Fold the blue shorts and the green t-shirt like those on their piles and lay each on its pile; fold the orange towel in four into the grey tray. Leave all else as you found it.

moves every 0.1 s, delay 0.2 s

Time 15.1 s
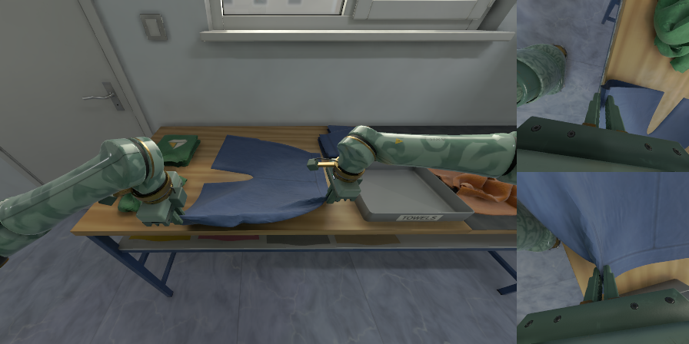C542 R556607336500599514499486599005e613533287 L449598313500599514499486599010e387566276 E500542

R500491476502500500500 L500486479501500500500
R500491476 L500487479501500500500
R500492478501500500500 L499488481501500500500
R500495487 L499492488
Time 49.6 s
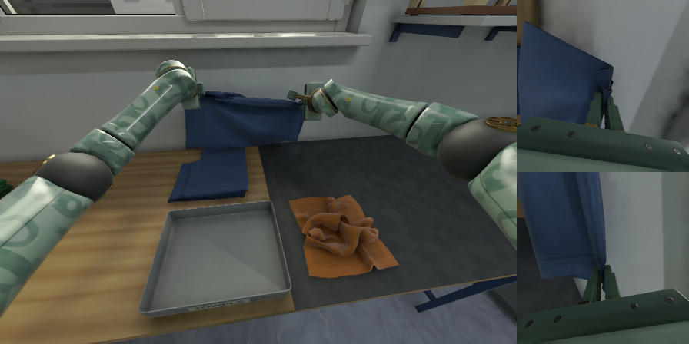C542 R541563418487542590495409541008e583535303 L443554417487542590495409542008e424550302 E500542

hold
L500498499
hold
hold
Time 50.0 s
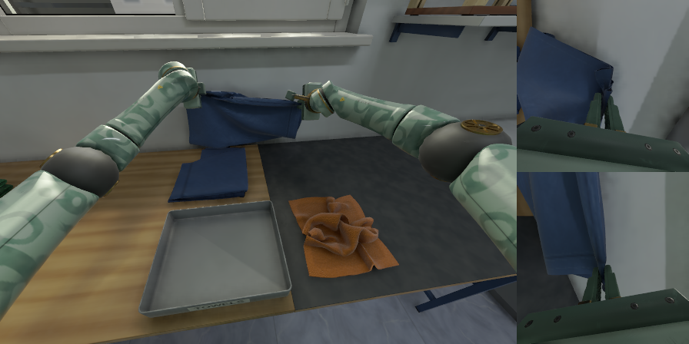C542 R541564420488541591494409540008e577537304 L443554420488541590495409541008e427548303 E500542

hold
R500498499
hold
hold
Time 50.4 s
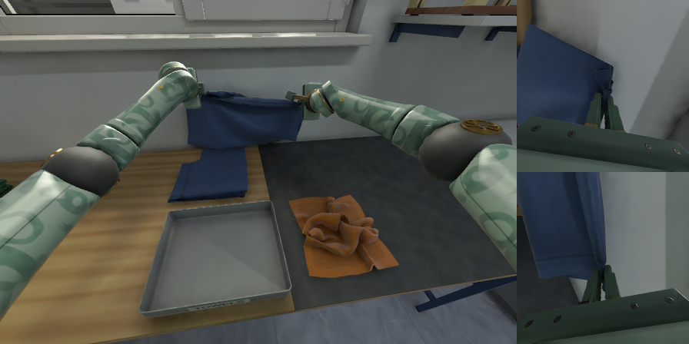C542 R541564420488541591494409540008e577537304 L443554420488541590495409541008e427548303 E500542

hold
hold
hold
hold
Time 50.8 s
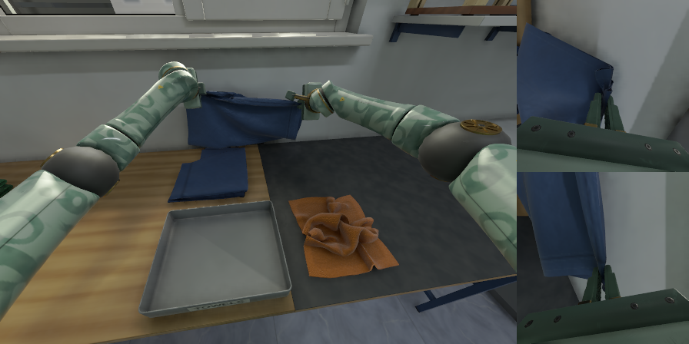C542 R541564420488541590495409540008e577537304 L443554420488541590495409541008e427548303 E500542

hold
hold
hold
hold
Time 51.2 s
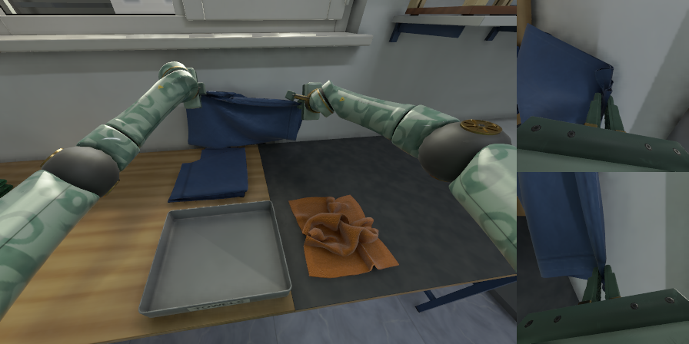C542 R541564420488541590494409540008e577537304 L443554420488541590495409541008e427548303 E500542

hold
hold
hold
hold
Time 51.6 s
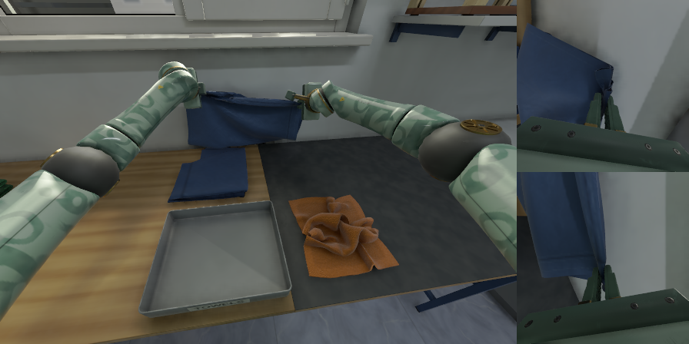C542 R541564420488541590494409540008e577537304 L443554420488541590495409541008e427548303 E500542

hold
hold
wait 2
R509504501 L508504500
R518509503 L516511502
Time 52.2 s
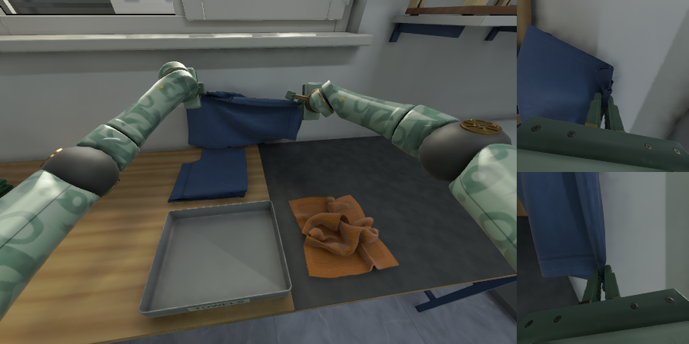C542 R541564420488541590494409540008e577537304 L443554420488541590495409541008e427548303 E500542

R523512504 L521514503
R521512504 L520514502
R512513499499500500500 L512513497499500500500
R503514495497500499500 L503514491497500499500
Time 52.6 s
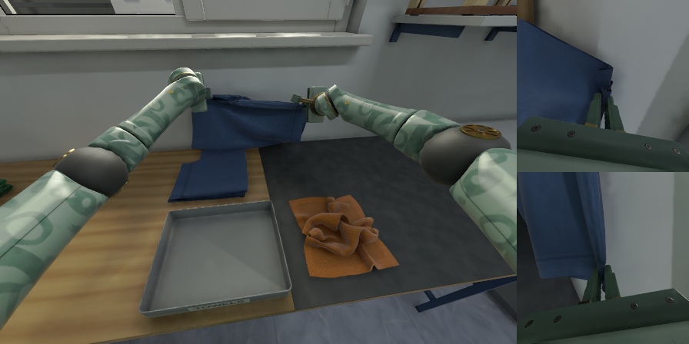C542 R546567422488541590494409540008e579539304 L449558421488541590495409541008e432549304 E500542

R500515493495500499500 L499514488496500499500
R500515492495500499500 L499514488495500499500
R501516492495501499500 L500514489495500500500
R501516492495501499500 L500514488495500500500
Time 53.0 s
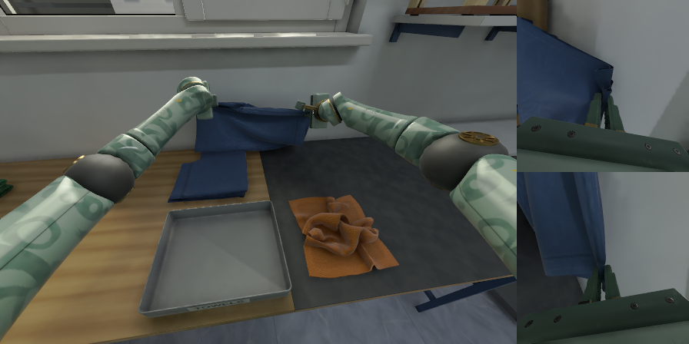C542 R549574421488545589494410544008e580542304 L452564418488544589494410544008e432553303 E500542

R499515489494500499500 L499515485494499499500
R499515485492500499500 L499516483493499499500
R500514483491500499500 L500517482492500499500e490508496
R501514483491500499500 L500517482491500499500
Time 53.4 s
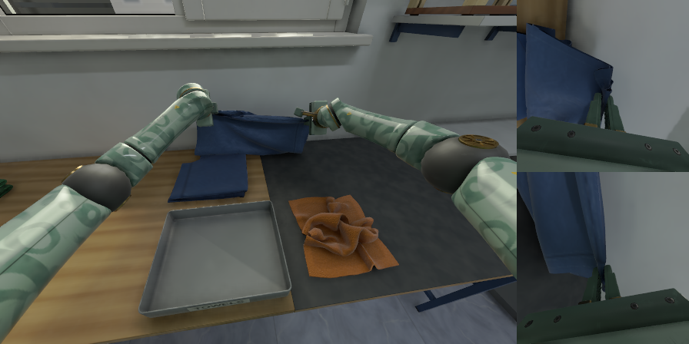C542 R549581417489551585493414551008e581543303 L452571413488552585493414551008e429557302 E500542

R500514483491500499500 L499518481491500499500
R500514484492500499500 L500517481491500498500
R500514484492500498500 L499517482491500499500
R499515483491500498500 L499517482491500499500
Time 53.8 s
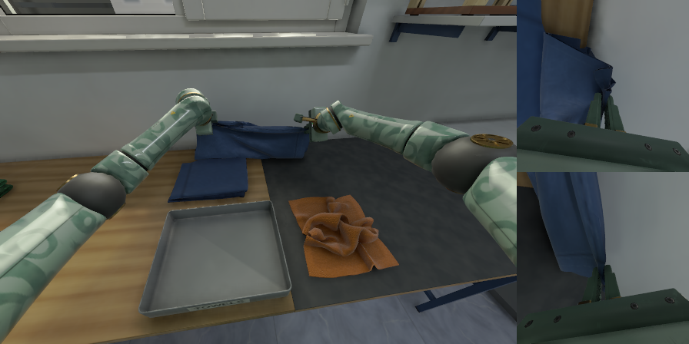C542 R550588410490562578492422562008e585542302 L452579406489562578492421561008e425561300 E500542

R499514483491500499500 L500518482491500499500
R500514483491499499500 L500517481492500499500
R501514483491500499500 L500517481492500499500
R500514483491500499500 L500517481491500499500
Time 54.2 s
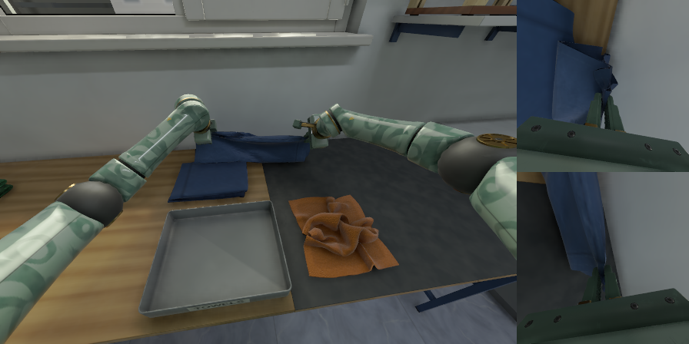C542 R549594404491571569491430571008e587541302 L452587398491572569490430571008e423565299 E500542

R499515481490500499500 L500516480488500498500
R500515479488500498500 L500516480487500498500
R500514478488500498500 L500515479486500498500
R499514478488500498500 L500515478486500498500
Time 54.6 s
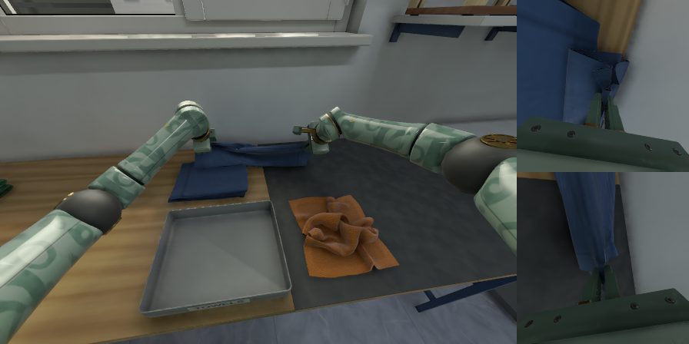C542 R549601397492580559489440579008e588541301 L452594390492581559489441580008e422568297 E500542

R500515479487500498500 L500515478485500498500
R500514479487500499500 L500515479485500499500
R500514478488500499500 L500514479486500499500
R500514478488500498500 L501514478486500498500
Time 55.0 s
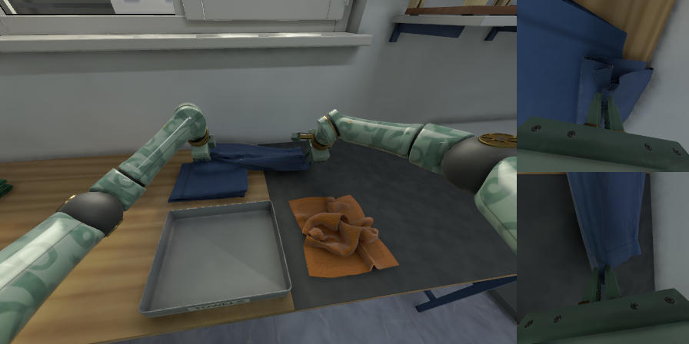C542 R549607388494590544488456589008e587541302 L452601382495591541487458590008e422569297 E500542

R501514478488500498500 L501514478486500498500
R500512480488500498500 L500513480486500498500
R500507487492500499500 L500508487491500499500
R500502495
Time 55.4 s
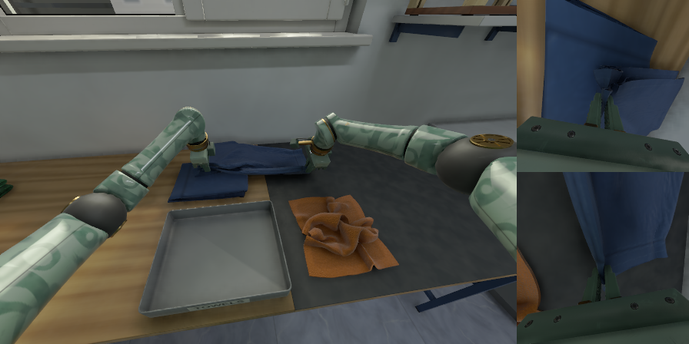C542 R550613379496596527487472595008e586542302 L453607372497598522487478597007e424570297 E500542

hold
hold
hold
hold
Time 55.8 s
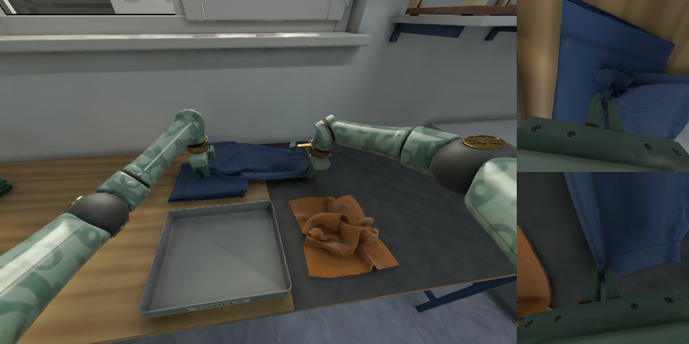C542 R550615376497598520487479597008e584542302 L453610369498599514486486598007e425570297 E500542

L499499499
hold
hold
L499499499
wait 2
R500500496499500500500 L499500494499500500500
R501500492498500500500 L499500489498500500500
R501500491498500499500 L499500487497500500500
R501500491498500499500 L499500487497500500500
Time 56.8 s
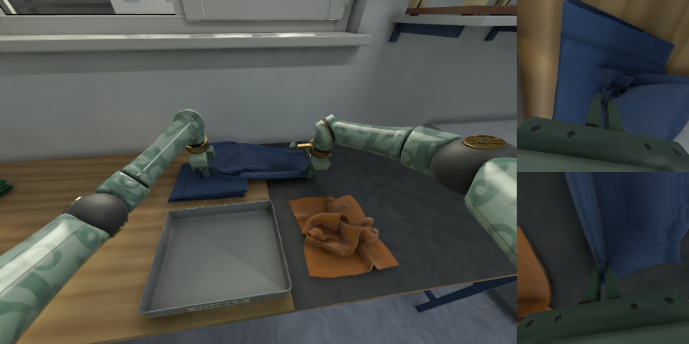C542 R549616375497598520487480597008e584542302 L452610368498599514487486598007e424570296 E500542

R500501491497500499500 L499501487497500500500
R501501491497500500500 L499501488497500500500
R501501491498500500500 L499500488497500500500
R501500492498500500500 L499500488
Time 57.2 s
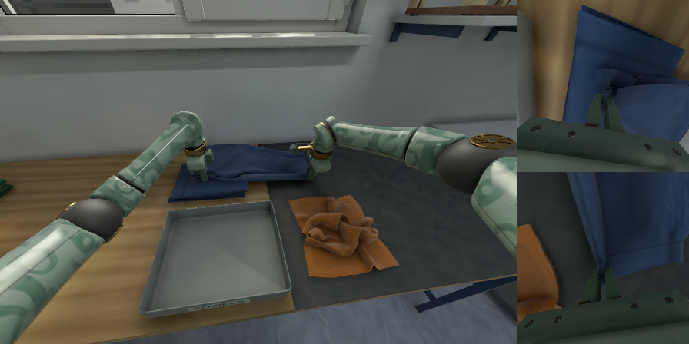C542 R550616372498599517487483598008e586542302 L452610363498599510486490599007e421572295 E500542

R501499495 L499500491498500499500
hold
hold
R501500499
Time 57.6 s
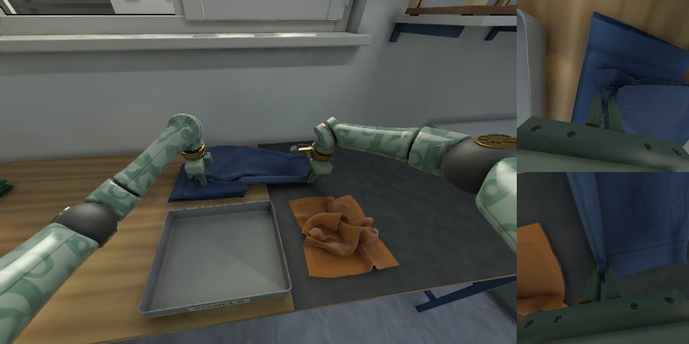C542 R550616369498599514487486598008e587541301 L452610359499600508486492599007e418574293 E500542

hold
R500501499498500499500 L500500499499500500500
R501505499493500498500 L500504498496500500500
R501507498490500498510 L500507496493500500505
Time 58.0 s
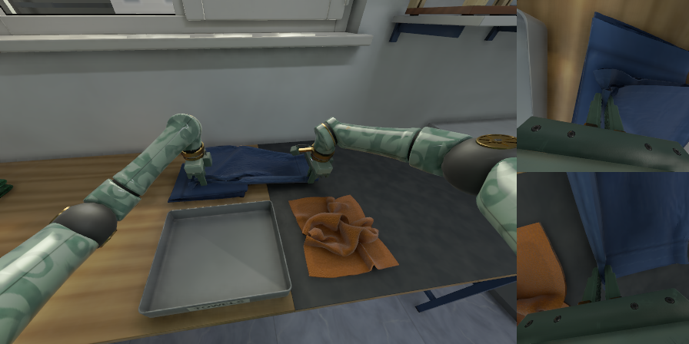C542 R550617369498599514487486598008e588541301 L452611359499600507486493599007e418574293 E500542

R500505496493500499503 L500505494
R500501495498500499509 L500501493498500500513
R500499494 L501500493
R501498494500500500515 L501500494500500500512
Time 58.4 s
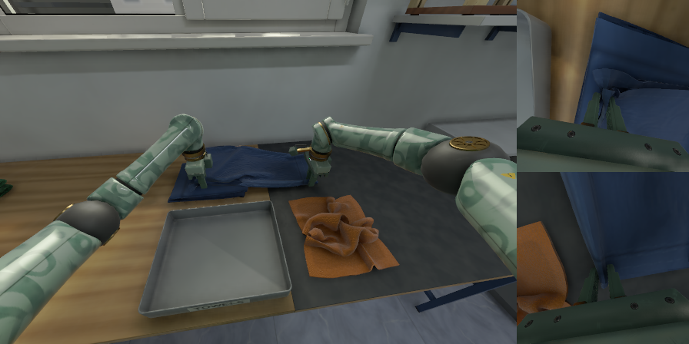C542 R550619368499600503487497599012e581543303 L452612357500600500486500599024e420573294 E500542

R501499495 L501500494
R501499495500500500511 L501500493500500500513
R500499494 L501500493
R500499494 L500500494
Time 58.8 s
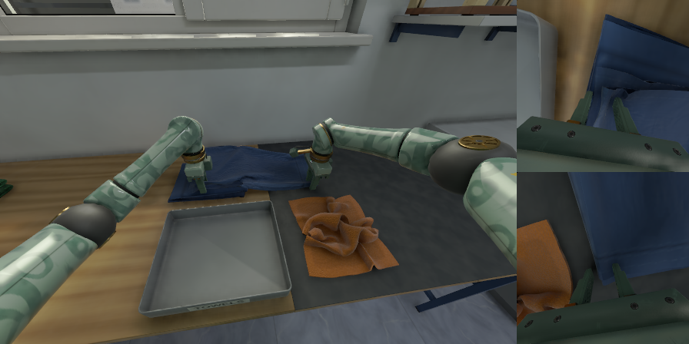C542 R550619366500600503487497599045e584542303 L452613355500600500486500599049e418574293 E500542

hold
hold
hold
hold
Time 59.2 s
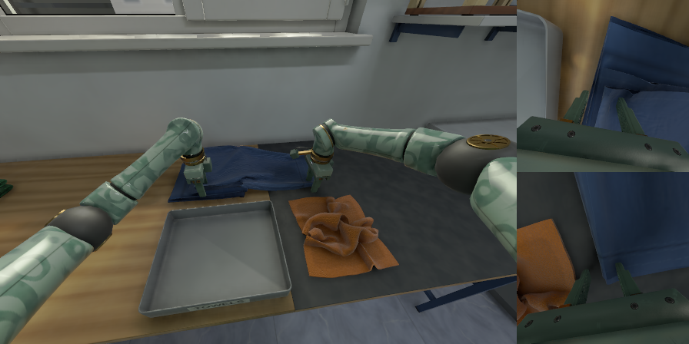C542 R551619364500600503487497599046e586542302 L453613353500600501486499599050e416574292 E500542

hold
R500489499500500500505 L501488499500500500504
R500478498500500500509 L501477498500500500509
R500471498 L500471498
R501473498500501500500 L498473497
R501482501501507501500 L493479492501500500500
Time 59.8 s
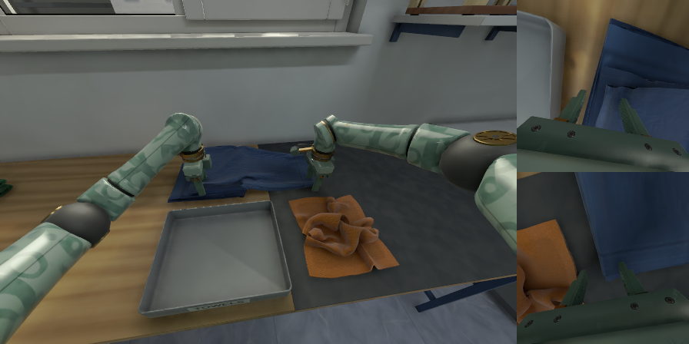C542 R551614364500600503487497599055e587539302 L453608353500600501486499599059e415572293 E500542

R502492504502513502503 L487485486502501500503e474488493
R501496505502517503500 L483488482502500500500
R501496505502518503500 L482489481502500500500
R502496505502518502500 L482490481503500500500
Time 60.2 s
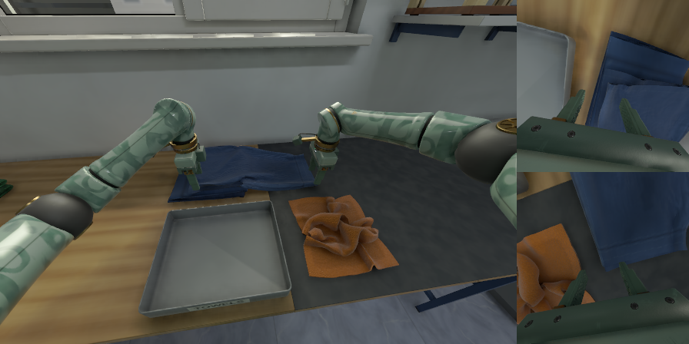C542 R551607364499600505497495600058e588535301 L450599350499600502487498599062e408566293 E500542

R502495506503517502500 L482490482503500501500
R502495506503517503500 L482490482502500501500
R502495505502517503504 L482489482502500500504
R502496505502518502500 L482489482503500500500
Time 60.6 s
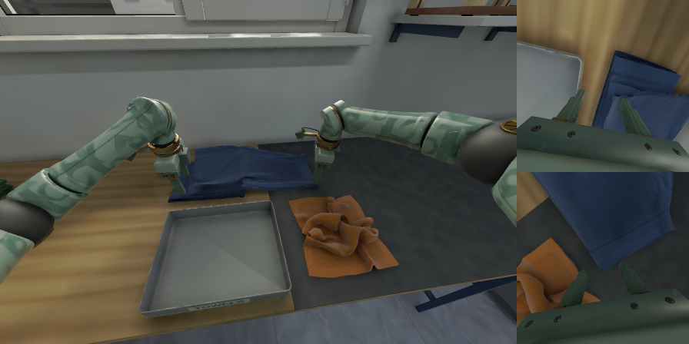C542 R552605367497600509523492597058e590535301 L443595342499600507486493599062e397563287 E500542

R502496506503517502500 L483490482
R502496506503517502500 L483490482502500501500
R502496505502517503500 L483489482503500501500
R502495505502517503500 L482489482503500501500
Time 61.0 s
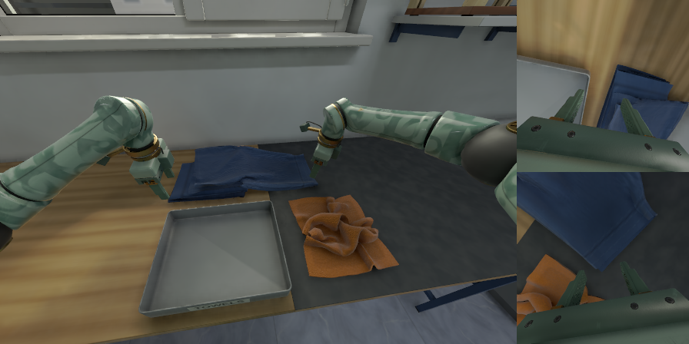C542 R553604370496599514548490587062e591535300 L435591335499599511486489598066e388560280 E500542

R502495505502517502503 L482489482502500500503
R502495505502518502500 L483490482502500500500
R502496505502516502500 L484491484502500501500e485495481
R502497503502510501500 L490494490e492499489
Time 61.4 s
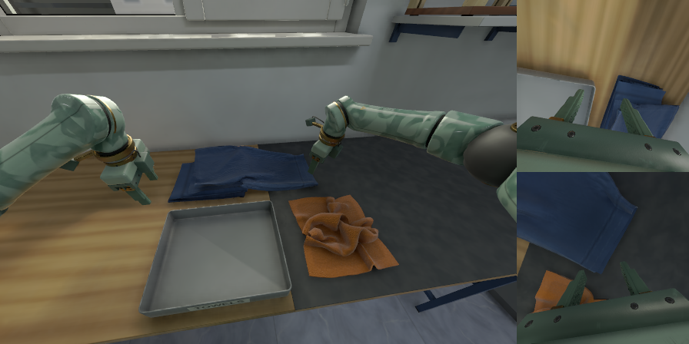C542 R553602372496598518569490572063e591535300 L428586327498599515486485598069e379557272 E500542

L497497496500500500500
hold
L500500500500500500500
hold
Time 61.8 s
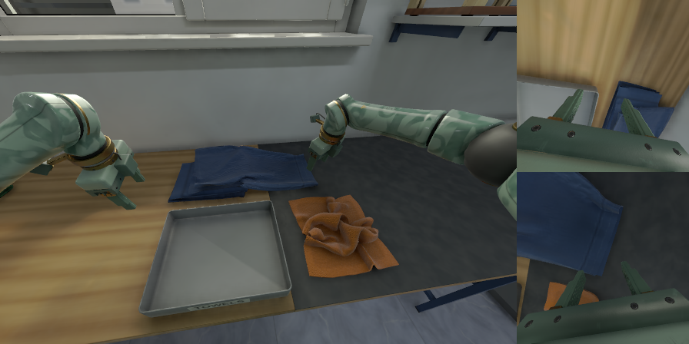C542 R554601374498598521579489560065e591535300 L423583323497598517487483598069e375555267 E500542

hold
L500499499
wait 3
R502500499 B500500501
R504500499 B500501502
R507499498500501500500 B500502504
R509499497 B500503506
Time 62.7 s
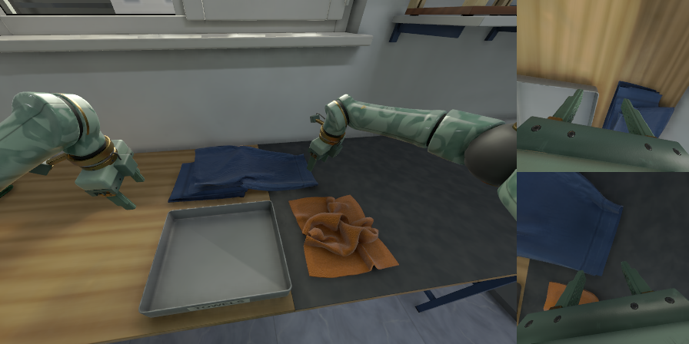C542 R554601373498598521579489560065e591535300 L423583322497598517487483598069e375555267 E500542

R511499496500502500500 B501504507
R514500495 B501504508
R517500495500502500500 B501505510
R519499494500502500500 B500506512
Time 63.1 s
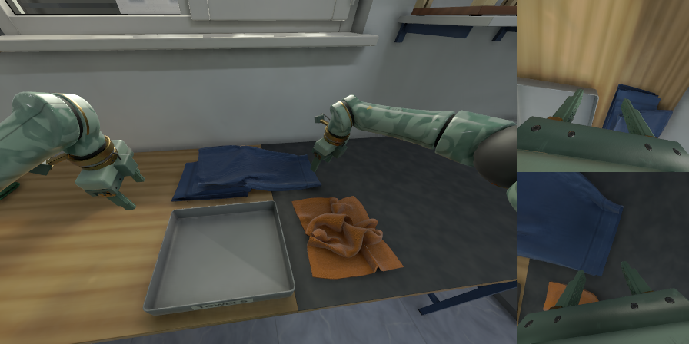C542 R558601373498598521580489559065e594535299 L423583323497598517487483598069e375555267 E500542

R521498493500503500500 B500507513
R523499492500503500500 B501507514
R526500491500503500500 B501508516
R528500491500503500500 B501508517
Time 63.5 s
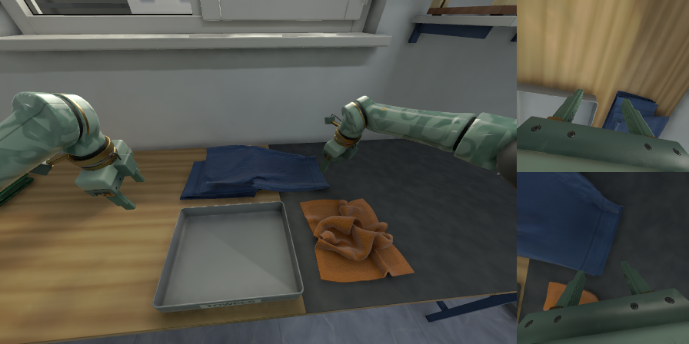C542 R566601370498598521582489556065e601535295 L423583322498598517487483598069e375555267 E500542

R528499489500504500500 B501509518
R530499488500504500500 B501510519
R532500487500504500500 B501510520
R533500486500504500500 B501510521
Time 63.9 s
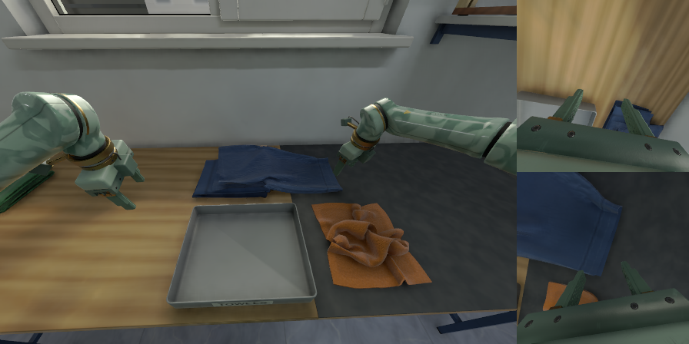C542 R578601366499598521585489552065e609534290 L423583322498598517487483598069e375555267 E500542

R535500485500505500500e519495481 B501511522
R535499484500505500500e519497480 B501512523
R534498483500504500500e519501479 B501512524
R536500482499504500500e518502478 B501512524
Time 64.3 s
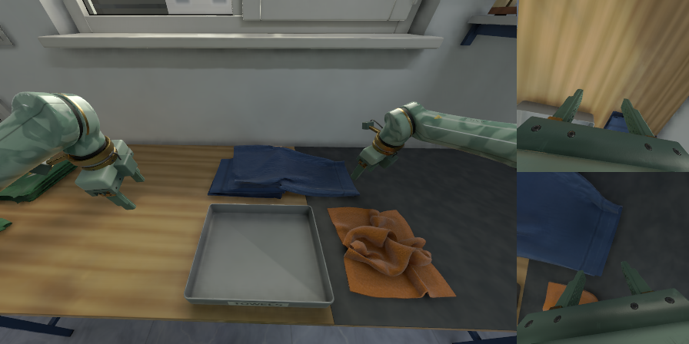C542 R592601361501598521588489546065e617534282 L423583322497598517487483598069e375555267 E500542

R537500480499505500500e517500477 B501512524
R537500479500505500500 B501512525
R536499479500505500500 B501512525
R537500479500505500500 B501512525
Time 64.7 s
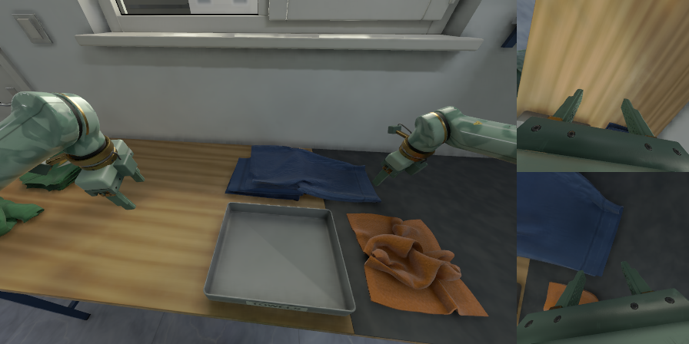C542 R607601353502598521591490540065e625534273 L423583322498598517487483598069e375555267 E500542

R536500478500505500500 B501512525
R536500477500505500500 B501513525
R535499477500505500500 B501513525
R533499477500505499500 B501512524
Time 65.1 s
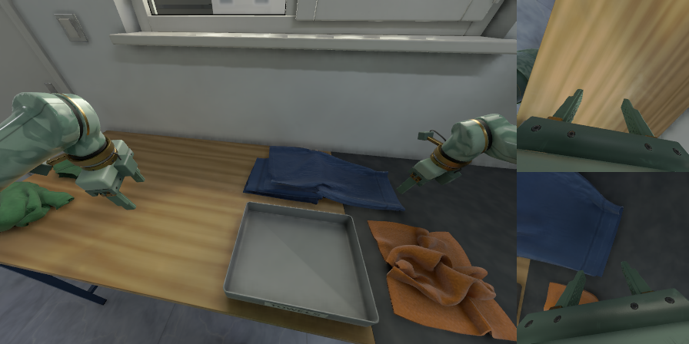C542 R623601344503598521594490534065e632535262 L423583323498598517487483598069e375555267 E500542

R532500476500505499500 B502512524
R532500476500505500500 B502512523
R531499477500505500500 B501511523
R529499477500504500500 B501511522
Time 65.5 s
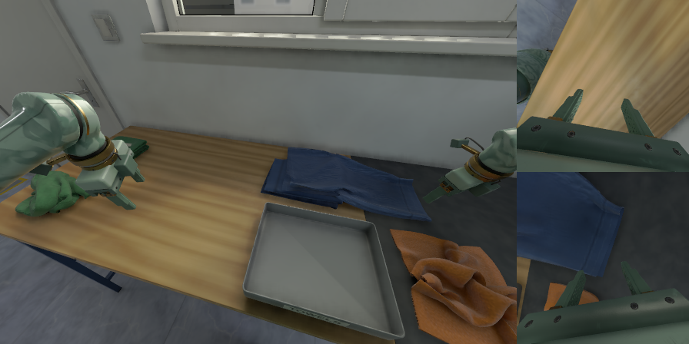C542 R638601334505598521596489527065e636537251 L423583323498598517487483598069e375555267 E500542

R528500477500504500500 B501511522
R526500478499504500500 B501510520
R525500479499504500500 B501509520
R524500479500504500500 B501509518
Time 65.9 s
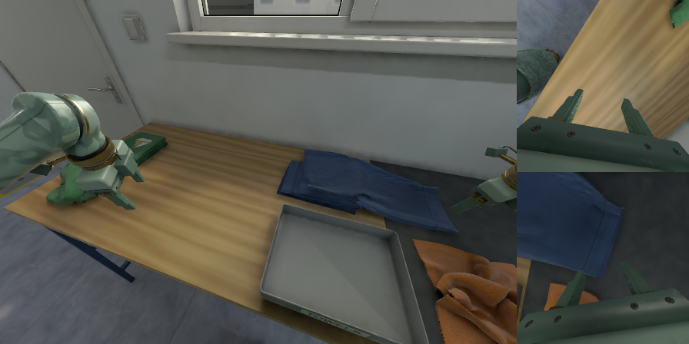C542 R650601325506598521597490520065e639539242 L423583323498598517487483598069e375555267 E500542

R521500480500503500500 B501509517
R519499481500503500500 B500508516
R517499483500503499500 B500507515
R516500484500503500500 B501507513
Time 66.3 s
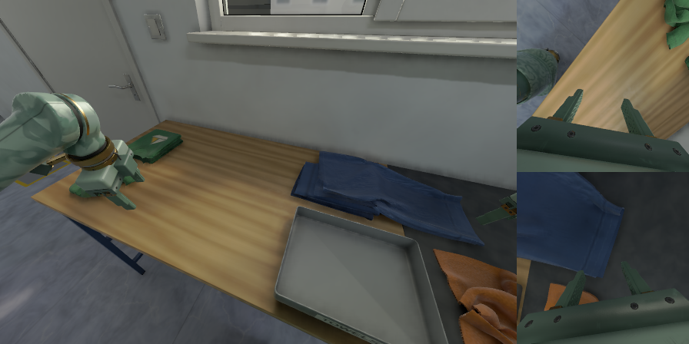C542 R661601316507598520598490515065e640540235 L423583323498598517487483598069e375555267 E500542

R515500486500502500500 B501506512
R512500488500502500500 B501505511
R510500489500502500500 B500504509
R509500491 B500504507
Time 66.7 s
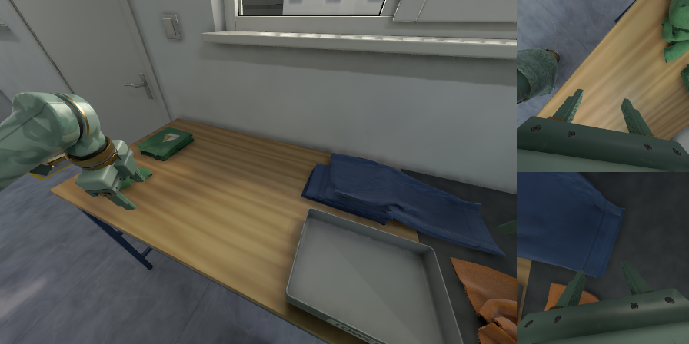C542 R668601309508598519599490511065e640541230 L423583323498598517487483598069e375555267 E500542

R507499493500501500500 B500503506
R505499495 B501502504
R503500497e499503497 B500501503
Re499503498
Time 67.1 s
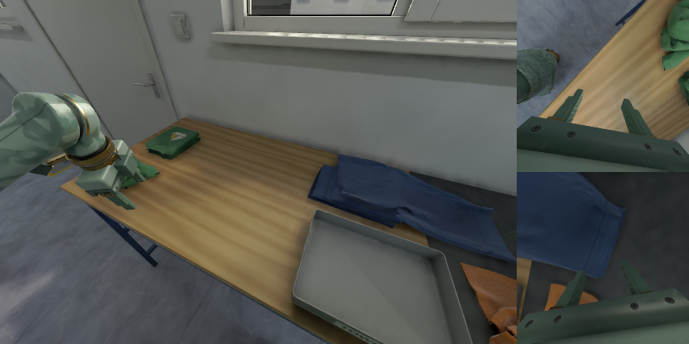C542 R671601305508598519599490509065e640541227 L423583323498598517487483598069e375555267 E500542

hold
R500499499
hold
hold
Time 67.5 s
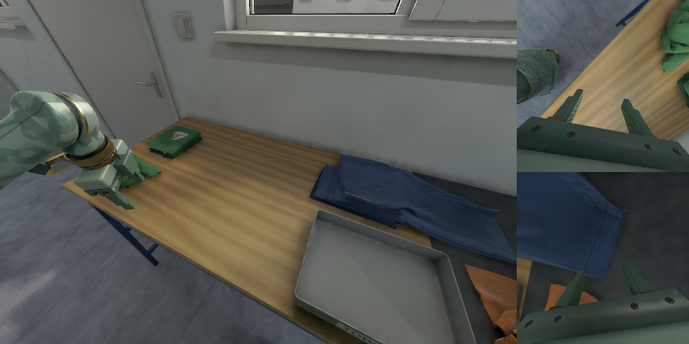C542 R672601304508598519599490509065e640542227 L423583322497598517487483598069e375555267 E500542

hold
R504504506500507502500
R508509513499515503500
R509512516499518503500
R509512516499518504500
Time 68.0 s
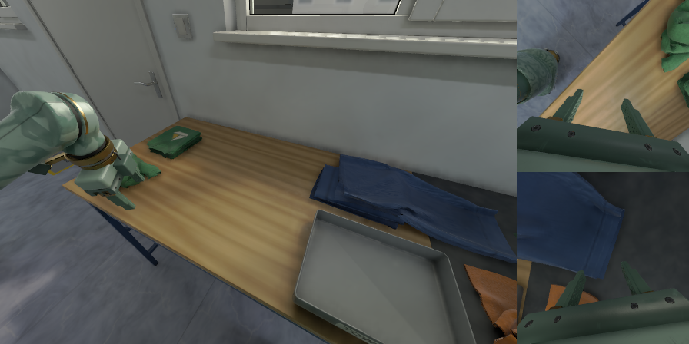C542 R673601305508598519599491505065e640541228 L423583322497598517487483598069e375555267 E500542

R509511516499517504500
R509511516499517503500
R509511516499518503500
R509510514500517503500
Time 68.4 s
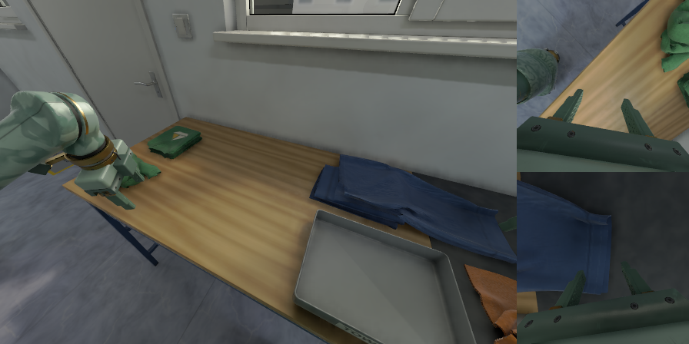C542 R677607312507599515598496479065e639540241 L423583322497598517487483598069e375555267 E500542

R506506509500510502500
hold
hold
hold
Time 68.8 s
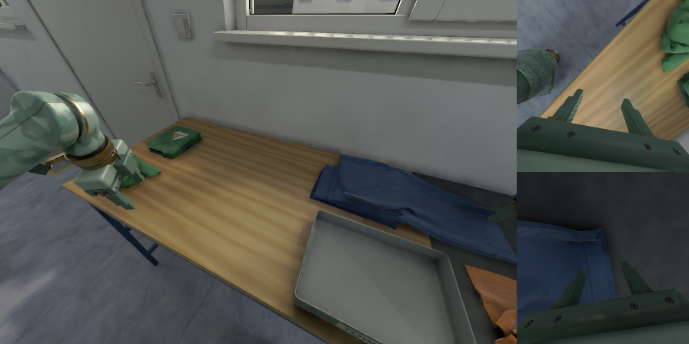C542 R680611317506599512591500458065e636541253 L423583322497598517487483598069e375555267 E500542

E491500
E468500
E436500
E409500
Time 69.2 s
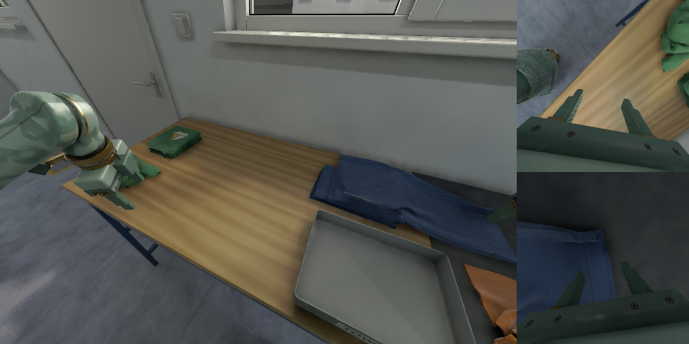C542 R680611319506599513591500458065e636541254 L423583322497598517486483597069e375555266 E500542

E400500
E412500
E443500
hold
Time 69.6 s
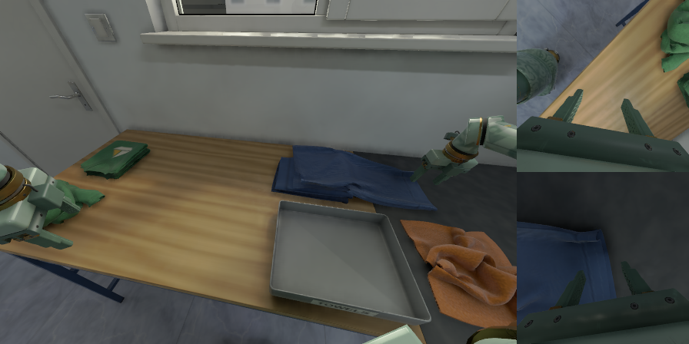C542 R643611370502599514599500489065e621541294 L398583293492598515456483588069e370555225 E481542

hold
hold
hold
hold
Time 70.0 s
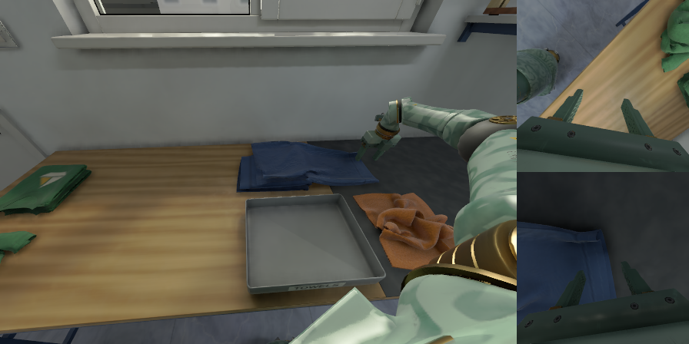C542 R613611395499599514600500508065e606541316 L387583271489598514440483578069e373555199 E470542

hold
R500506497499500502500
R500512494497500504500
R501515493496500504500
R501514494496500504500
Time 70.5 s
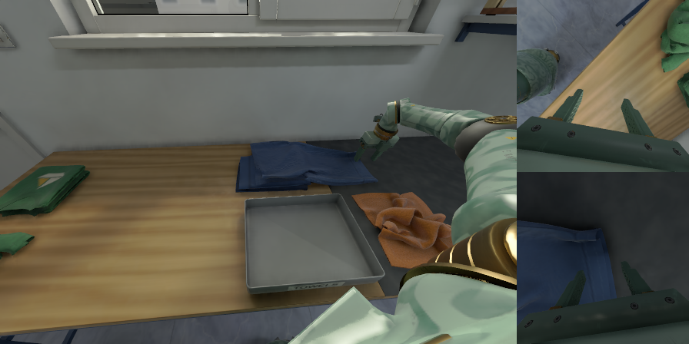C542 R612613394497599513600502509065e606541317 L387583271489598514440483578069e373555199 E470542

R500511496
R500508498
R500507499
R500507500
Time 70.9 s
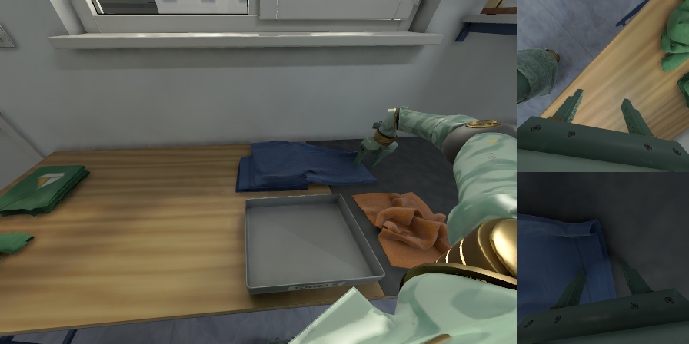C542 R612618392493599508599507508065e603544319 L387583271489598514440483578069e373555199 E470542

R500504500
hold
hold
R500502500
R500502500500500500492
